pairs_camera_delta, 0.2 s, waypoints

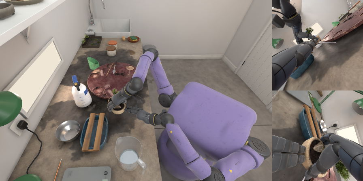R -109 89 796, -17 42 89, -89 33 -32, 83, tips 16 -12 104, 26 93 106, 7 93 106. L 8 165 799, -41 48 77, 81 58 7, 26, tips 52 -88 64, 26 -130 85, 7 -130 85. Camera 740, 1 -71 -71

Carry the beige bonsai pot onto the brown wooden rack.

R: position x=+2 y=+1 z=-3 rotation rx=-0.3 ry=-0.3 rz=+0.0 grip=-8 thumb thumb_x=+0 thumb_y=+27 thumb_z=+3 index index_x=+0 index_y=-31 index_z=+1 middle middle_x=+0 middle_y=-19 middle_z=+2 | L: position x=-1 y=-1 z=+2 rotation rx=-0.7 ry=+1.1 rz=-0.1 grip=+2 thumb thumb_x=+0 thumb_y=+0 thumb_z=+0 index index_x=+0 index_y=+0 index_z=+0 middle middle_x=+0 middle_y=-3 middle_z=-4
